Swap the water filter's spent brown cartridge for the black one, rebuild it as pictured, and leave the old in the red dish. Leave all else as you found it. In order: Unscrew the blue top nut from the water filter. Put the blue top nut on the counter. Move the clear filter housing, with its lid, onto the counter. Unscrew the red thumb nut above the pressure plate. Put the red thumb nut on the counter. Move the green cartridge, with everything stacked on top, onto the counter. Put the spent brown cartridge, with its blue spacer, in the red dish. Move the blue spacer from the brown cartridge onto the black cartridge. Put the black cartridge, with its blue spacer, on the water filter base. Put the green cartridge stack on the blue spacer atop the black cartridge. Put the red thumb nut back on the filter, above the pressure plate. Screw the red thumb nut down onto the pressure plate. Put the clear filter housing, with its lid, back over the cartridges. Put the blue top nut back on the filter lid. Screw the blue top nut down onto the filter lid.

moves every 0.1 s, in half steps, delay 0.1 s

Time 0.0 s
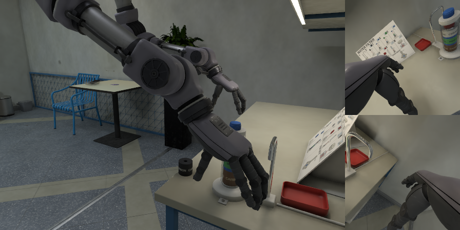C516 R524561343500600500586500448096t515488623i526605624m505606625r484606622l460602603e438463363 L551556464500600500414500552096t515512623i526395624m505394625r484394622l460398603e456485500

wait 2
Lr501511501l500502501
Lr504542494l505524507
Lr505564467l511553495
Lr504553447l512561468
Lr501525456l508541453
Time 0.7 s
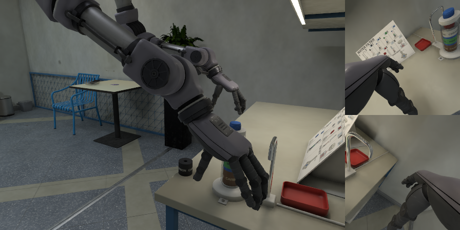C516 R524561343500600500586500448096t515488623i526605624m505606625r484606622l460602603e438463363 L551556464500600500414500552096t515512623i526395624m505394625r488448605l469437607e456485500

Lr500504477l502513464
Lr500501493l499499484
Lr500500495l500499494
L496490497t500497501i500503501m500504500l500500496
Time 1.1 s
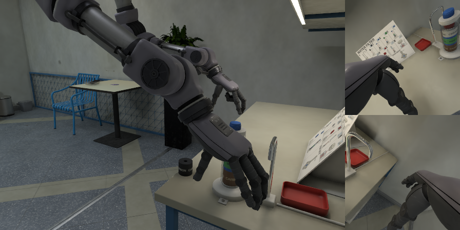C516 R524561343500600500586500448096t515488623i526605624m505606625r484606622l460602603e438463363 L551556464500600500414500552096t515512623i526395624m505394625r489461569l473462563e456485500

L489472492t500493501i499507501m500507500
L480456488t500490501i499510501m500510500
L475440482t500489501i499511500m500511500
L472432481t500489500i499510500m500511500
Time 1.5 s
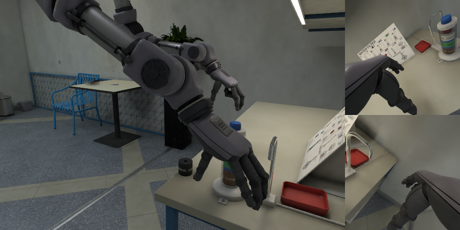C516 R524561343500600500586500448096t515488623i526605624m505606625r484606622l460602603e438463363 L548549462500600500414500551086t515504624i525404626m505402625r489460567l473463560e452485502

L471428479t500489500i499510500m500511500
L469428480t500489500i499510500m500511500
L469430480t500489500i499510500m500511500
L471428479t500492500i500502500m500503500r500500499l500500499
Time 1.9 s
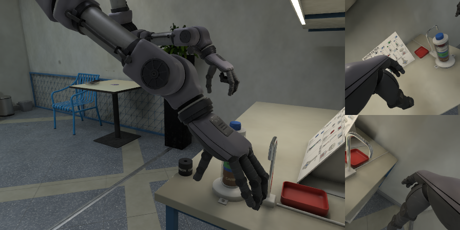C516 R524561343500600500586500448096t515488623i526605624m505606625r484606622l460602603e438463363 L541533457501600500414500551060t515491625i524416626m505416625r489460567l473463560e446485504

L471428479t501473495i499511498m500512497r500500497l500500498
L471428479t500501500i500502500m500502500r500500499l500499500
L471428479t500501500i500501500m500501500l500500501
L471430479t499511502i500497501
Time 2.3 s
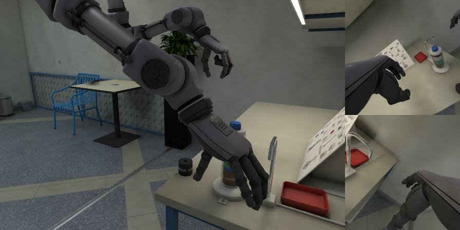C516 R524561343500600500586500448096t515488623i526605624m505606625r484606622l460602603e438463363 L534517453501600500414500551038t515477623i523424625m505424624r489460565l473462559e443486500

L471430479i500499500r500500501
L471428479t500502500
L471428479
L471430479
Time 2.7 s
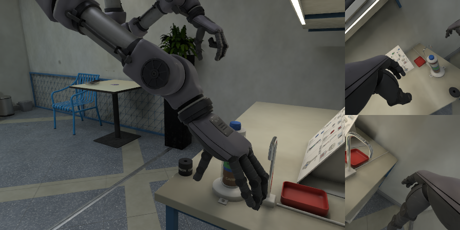C516 R524561343500600500586500448096t515488623i526605624m505606625r484606622l460602603e438463363 L528502449501600500414501551048t515484625i523422625m505421625r489460566l473463560e441488491

L474434480
L477442482
L483452484
L488470490
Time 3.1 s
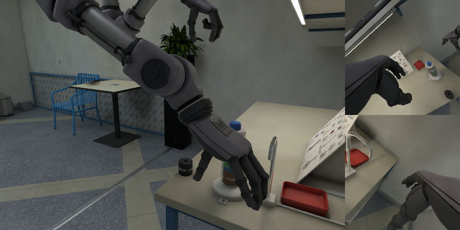C516 R524561343500600500586500448096t515488623i526605624m505606625r484606622l460602603e438463363 L522488445501600500414501551048t515485624i523422625m505421625r489460566l473463560e441488476

L495488496
hold
hold
hold
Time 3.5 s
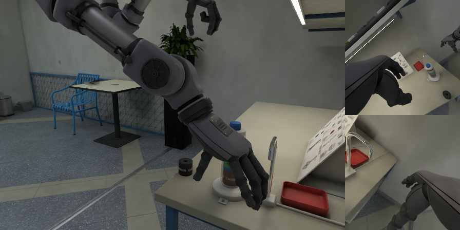C516 R524561343500600500586500448096t515488623i526605624m505606625r484606622l460602603e438463363 L521486444500600500414500551048t515485624i523422625m505421625r489460566l473463560e441488474

B499501498
B497505492
B493511485
B489517477
B486521470
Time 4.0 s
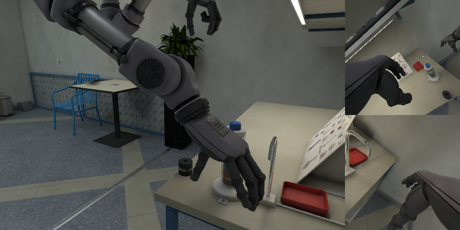C516 R521561342500600500584500446096t515488623i526605624m505606625r484606622l460602603e435463367 L521486444500600500416500554048t515485624i523422625m505421625r489460566l473463560e443488477

B483526462
B481531455
B478537448
B475541443
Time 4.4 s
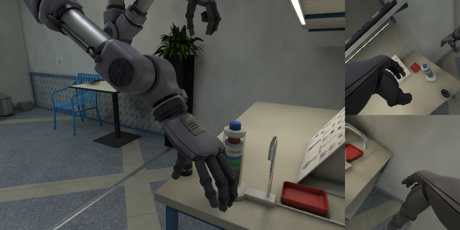C516 R508561343500600500577500436096t515488623i526605624m505606625r484606622l460602603e425463379 L521486444500600500423500564048t515485624i523422625m505421625r489460566l473463560e447488486

B473545438
B472548433
B470551428
B468554424
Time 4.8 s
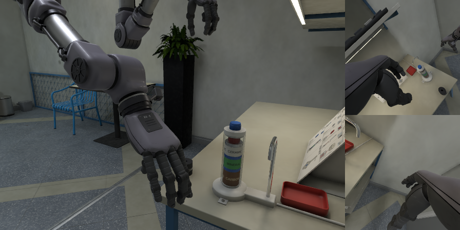C516 R488561348500600500563500422096t515488623i526605624m505606625r484606622l460602603e413463399 L520486444500600500437500578048t515485624i523422625m505421625r489460566l473463560e457487500

B468555423
B467559418
B466560417
B465561415
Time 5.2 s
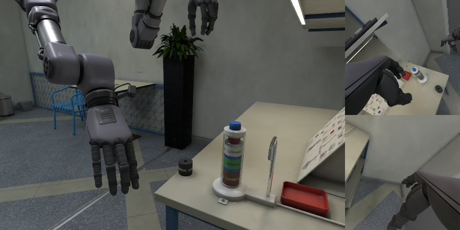C516 R466561358500600500543500410096t515488623i526605624m505606625r484606622l460602603e405463426 L520486444500600500457500590048t515485624i523422625m505421625r489460566l473463560e472487514

B465561415
B466559418
B466560417
B468557421
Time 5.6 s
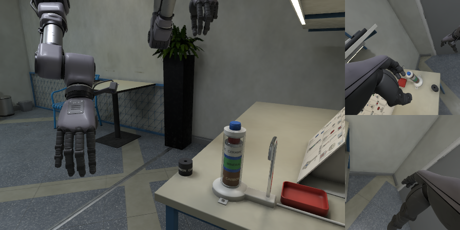C516 R445561375500600500518500402096t515488623i526605624m505606625r484606622l460602603e404463456 L519486445500600500481500598048t515485624i523422625m505421625r489460566l473463560e490487524

B469555423
B469553425
B471549431
B473545436
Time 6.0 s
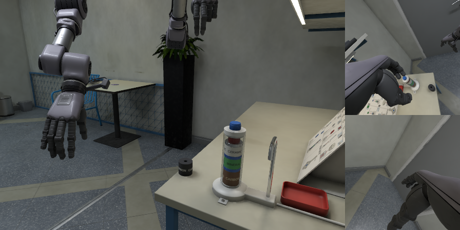C516 R432561392500600500498500400096t515488623i526605624m505606625r484606622l460602603e408463476 L519486445500600500502500600048t515485624i523422625m505421625r489460566l473463560e504487528

B474542441
B477538446
B479534452
B482529458
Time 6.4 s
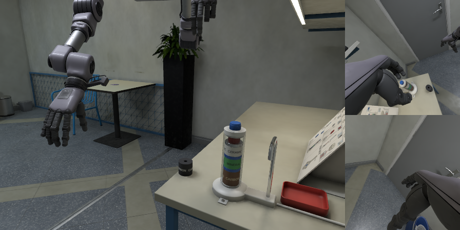C516 R423561411500600500478500402096t515488623i526605624m505606625r484606622l460602603e417463500 L519486445500600500522500598048t515485624i523422625m505421625r489460566l473463560e523488530

B484525465
B487520472
B491514480
B495508487
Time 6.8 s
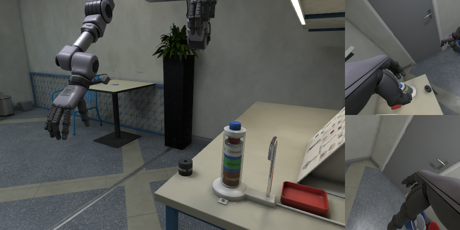C516 R421561420500600500469500405096t515488623i526605624m505606625r484606622l460602603e421463508 L519486445500600500531500595048t515485624i523422625m505421625r489460566l473463560e529488530

hold
hold
hold
hold
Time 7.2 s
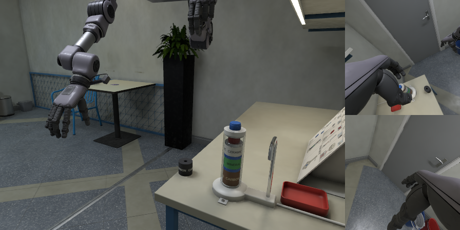C516 R420561422500600500467500406096t515488623i526605624m505606625r484606622l460602603e422463510 L518486445500600500533500594048t515485624i523422625m505421625r489460566l473463560e531488529

hold
R500502500e500502500 L500502500
R500510500e500510500 L500510500e500510500
R500522500e500522500 L500522500e500522500
R500532500e500534500 L500532500e499534498
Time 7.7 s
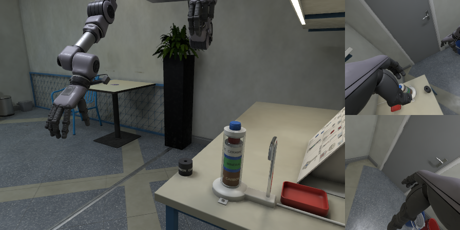C516 R420563422500600500467500406096t515488623i526605624m505606625r484606622l460602603e422465510 L518487445500600500533500594048t515485624i523422625m505421625r489460566l473463560e531490530

R500542500e496522485 L500540500e501540502
R500552500e495524483 L500550500e502544506
R499552496e499538496 L500552500e504544507
R499552498e501546502 L500550500e502544506
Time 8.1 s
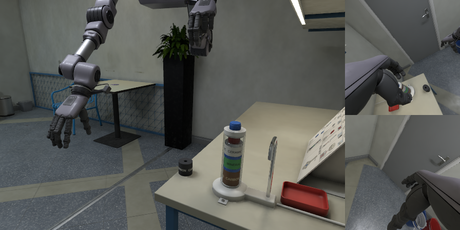C516 R420571422500600500467500406096t515488623i526605624m505606625r484606622l460602603e422469508 L518496445500600500533500594048t515485624i523422625m505421625r489460566l473463560e531497530

R499548496e501544502 L500546500e501544502
R498548494e500544500 L500546500e501544502
R501548496e500544500 L500544500e500542500
R501548496e500544500 L500542500e499544498
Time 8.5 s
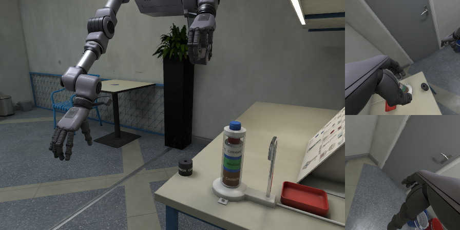C516 R420583423500600499467499406096t515488623i526605624m505606625r484606622l460602603e422482508 L518508445500600500533500594048t515485624i523422625m505421625r489460566l473463560e532509531

R499550496e501546502 L500546500e500544500
R499548496e501546502 L500546500e501544502
R499550496e501544502 L500546500e501544502
R501550496e500544500 L500544500e500542500
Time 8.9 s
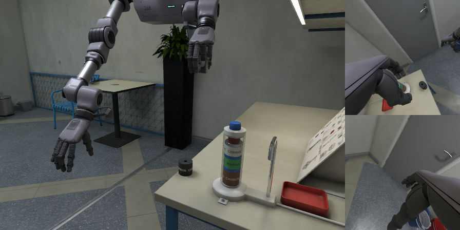C516 R420593423500600500467499406096t515488623i526605624m505606625r484606622l460602603e422492508 L518518445500600500533500594048t515485624i523422625m505421625r489460566l473463560e532519531

R501548496e500544500 L500544500e500544500
R499548496e500544500 L500544500e500544500
R498548494e500544500 L500544500e500544500
R499546496e500544500 L500542500e500542500
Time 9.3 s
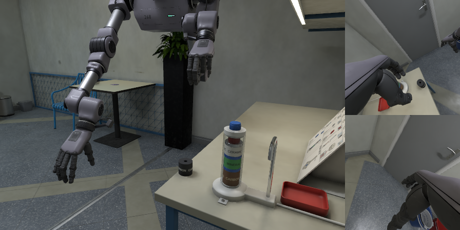C516 R420603423500600499467499406096t515488623i526605624m505606625r484606622l460602603e422502508 L518528445500600500533500594048t515485624i523422625m505421625r489460566l473463560e532529530

R501542496e499542498 L500536500e496544495
R499532496e507556517 L500528500e495538491
R499518496e505542519 L499516498e498522494
Re502514508 L500506500
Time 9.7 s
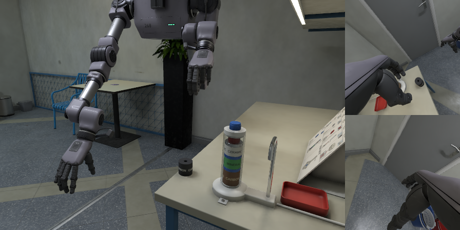C516 R420610422500600500467500406096t515488623i526605624m505606625r484606622l460602603e422510509 L518534445500600500533500594048t515485624i523422625m505421625r489460566l473463560e531536529

R500500500
hold
hold
hold
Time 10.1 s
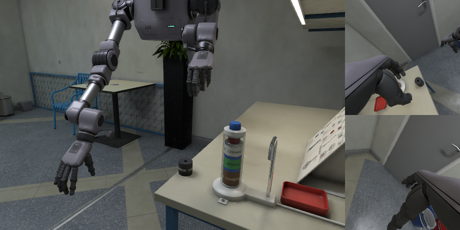C516 R420610422500600500467500406096t515488623i526605624m505606625r484606622l460602603e423513510 L518535445500600500533500594048t515485624i523422625m505421625r489460566l473463560e531537529

L510500478
L522500454
L535498432
L540500420500502500500
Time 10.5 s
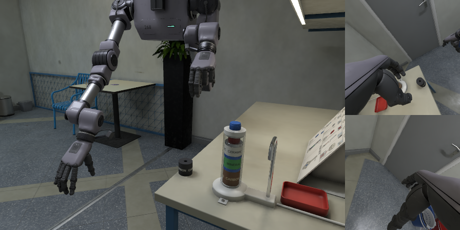C516 R420611422500600500467500406096t515488623i526605624m505606625r484606622l460602603e423513510 L521535439500600500533500594048t515485624i523422625m505421625r489460566l473463560e545536520

L542498413
L542498413
L542498413498502501500
L541498411
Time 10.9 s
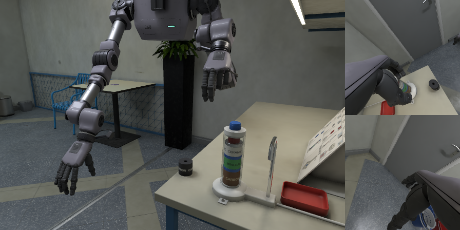C516 R420611422500600500467500406096t515488623i526605624m505606625r484606622l460602603e423513510 L531535420501600501534499594048t515485624i523422625m505421625r489460566l473463560e564529504

L540498414498502501500
L537500419
L533500433
L525500447498500501500
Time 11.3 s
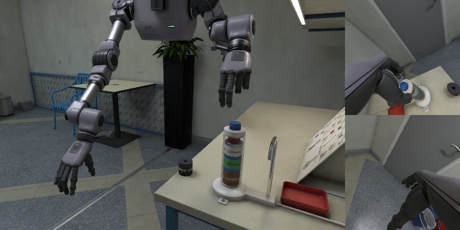C516 R420611422500600500467500406096t515488623i526605624m505606625r484606622l460602603e423513510 L538534404500600501536499593048t515485624i523422625m505421625r489460566l473463560e568523495

L514500469
hold
hold
hold
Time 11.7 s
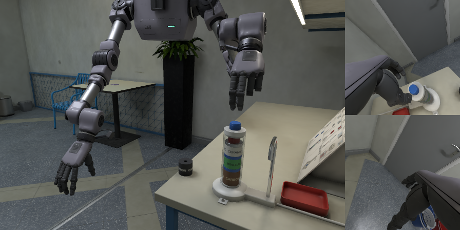C516 R420611422500600500467500406096t515488623i526605624m505606625r484606622l460602603e423513510 L542534397500600500536500593048t515485624i523422625m505421625r489460566l473463560e569520490

hold
hold
L493504512500520500500
L486508523500542500500
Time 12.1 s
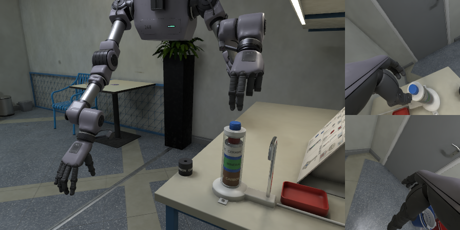C516 R419611422500600500467500406096t515488623i526605624m505606625r484606622l460602603e423513510 L541535398500600500541500591048t515485624i523422625m505421625r489460566l473463560e570520491

L487510527500556500500
L486512525501564502500
L489516520501566502500
L492518515500564500500
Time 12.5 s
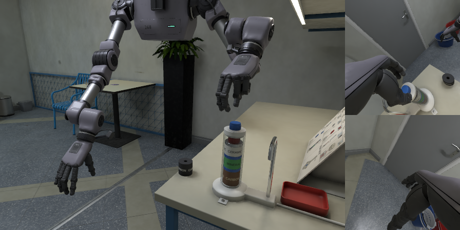C516 R420611422500600500467500406096t515488623i526605624m505606625r484606622l460602603e423513510 L538538403500600500577500564048t515485624i523422625m505421625r489460566l473463560e577516490

L499520502500564500500
L507518488501566502500
L512516476501566502500
L513512473500564500500
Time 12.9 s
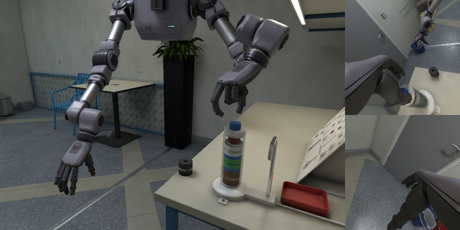C516 R420611422500600500467500406096t515488623i526605624m505606625r484606622l460602603e423513510 L539542401500600500598500521048t515485624i523422625m505421625r489460566l473463560e572512481

L511510474500558500500
L512506476500546500500
L506502486499524498500
hold
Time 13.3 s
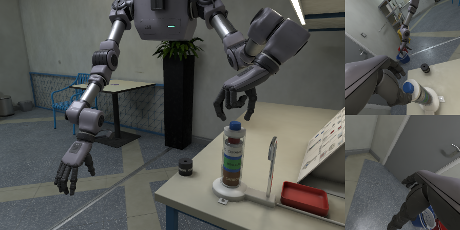C516 R419611422500600500467500406096t515488623i526605624m505606625r484606622l460602603e423513510 L541543397499600500599501488048t515485624i523422625m505421625r489460566l473463560e564506471

L501502502
L501502502500500500500
L502500499
hold
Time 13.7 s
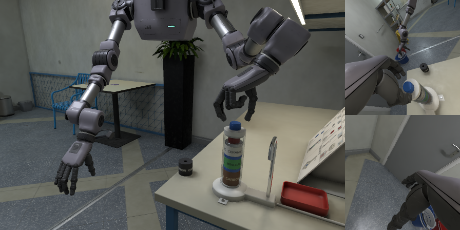C516 R420611422500600500467500406096t515488623i526605624m505606625r484606622l460602603e423513510 L541543397500600500599500487048t515485624i523422625m505421625r489460566l473463560e563505470

L500502500t500498500i500502500m500501500
L499510498t500496500
L499518498t501488498i500506499m500505499r500499498l500499498
L499522498502498499500t500498500i500502500m500502500r500499500l500499500
